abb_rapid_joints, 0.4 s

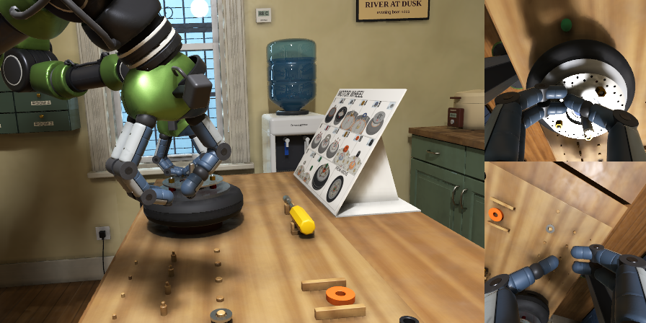R joints 33 -3 107 36 -86 119, 445 -382 169, 0 0 -100, -85 -52 0, 16, tips 0 -17 130, 12 16 131, -12 16 131. L joints -33 -8 102 -12 -55 -161, 424 21 106, 0 0 -100, 95 -30 0, 0, tips 0 7 128, 12 -7 129, -12 -4 128. Torso joints 837. Base. Camera 486 -800 284, 7 98 -18, 100 -8 -4
T_ROB_R: MoveAbsJ [33.0,-2.6,107.2,35.5,-85.8,118.9], vmax, fine, tool0;
T_ROB_R: g_MoveTo 15.8;
T_ROB_R: Set_thumb [0.0,-17.2,129.6];
T_ROB_R: Set_index [11.5,15.6,130.6];
T_ROB_R: Set_middle [-11.5,15.7,130.8];
T_ROB_L: MoveAbsJ [-32.7,-8.4,102.5,-11.8,-55.3,-161.3], vmax, fine, tool0;
T_ROB_L: g_MoveTo 0.0;
T_ROB_L: Set_thumb [0.0,7.4,128.3];
T_ROB_L: Set_index [11.5,-6.5,129.1];
T_ROB_L: Set_middle [-11.5,-4.1,128.3];
Set_torso [837.4];
Set_base [0.0,0.0,0.0];

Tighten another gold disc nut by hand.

T_ROB_R: g_MoveTo 16.5;
T_ROB_R: Set_thumb [0.0,-16.7,129.9];
T_ROB_R: Set_index [11.5,15.5,130.7];
T_ROB_R: Set_middle [-11.5,16.0,130.9];
T_ROB_L: MoveAbsJ [-32.7,-8.7,103.1,-11.8,-55.7,-161.4], vmax, fine, tool0;
T_ROB_L: g_MoveTo 14.7;
T_ROB_L: Set_thumb [0.0,15.6,129.3];
T_ROB_L: Set_index [11.5,-14.6,130.2];
T_ROB_L: Set_middle [-11.5,-15.7,130.6];
Set_base [-0.1,0.0,0.0];
